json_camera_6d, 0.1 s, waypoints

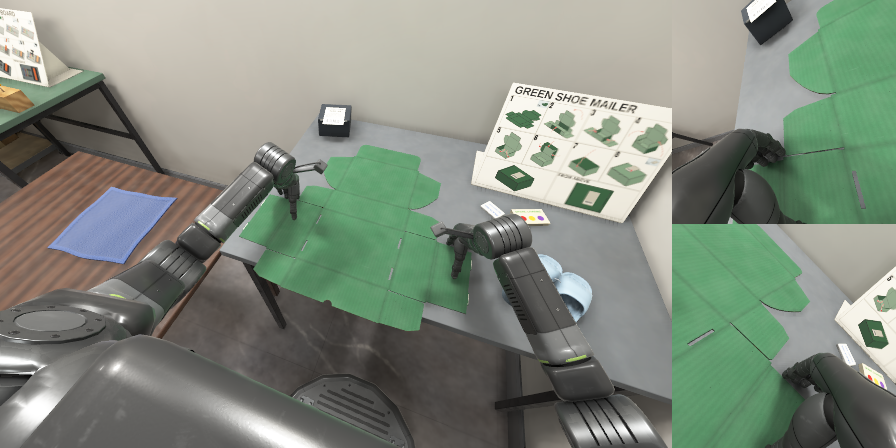R 304 84 697, -1 70 71, 23 -69 68, 93, tips 15 -8 124, 21 99 126, 4 102 125, -12 102 122, -27 98 105. L -123 -56 805, 3 76 65, 7 65 -76, 84, tips 15 3 124, 21 -96 125, 4 -96 125, -12 -97 122, -28 -97 106. Base. Head 20 51. Camera 625, -1 -61 -79
{"right": {"position": [0.304, 0.084, 0.697], "rotation": [-0.974, -0.168, 0.150, 0.225, -0.694, 0.684], "gripper": 0.093, "thumb": [0.015, -0.008, 0.124], "index": [0.021, 0.099, 0.126], "middle": [0.004, 0.102, 0.125], "ring": [-0.012, 0.102, 0.122], "little": [-0.027, 0.098, 0.105]}, "left": {"position": [-0.123, -0.056, 0.805], "rotation": [0.997, -0.067, 0.039, 0.073, 0.646, -0.760], "gripper": 0.084, "thumb": [0.015, 0.003, 0.124], "index": [0.021, -0.096, 0.125], "middle": [0.004, -0.096, 0.125], "ring": [-0.012, -0.097, 0.122], "little": [-0.028, -0.097, 0.106]}, "base": [0.000, 0.000, 0.000], "head": [0.358, 0.888]}

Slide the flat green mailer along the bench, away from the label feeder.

{"right": {"position": [0.305, 0.084, 0.699], "rotation": [-0.976, -0.160, 0.144, 0.215, -0.691, 0.690], "gripper": 0.092, "thumb": [0.015, -0.008, 0.124], "index": [0.021, 0.102, 0.125], "middle": [0.004, 0.102, 0.125], "ring": [-0.012, 0.102, 0.122], "little": [-0.028, 0.101, 0.104]}, "left": {"position": [-0.123, -0.056, 0.808], "rotation": [0.996, -0.070, 0.049, 0.083, 0.638, -0.766], "gripper": 0.085, "thumb": [0.015, 0.003, 0.124], "index": [0.022, -0.095, 0.126], "middle": [0.004, -0.097, 0.125], "ring": [-0.012, -0.098, 0.122], "little": [-0.028, -0.098, 0.106]}, "base": [-0.006, 0.000, 0.001], "head": [0.360, 0.886]}
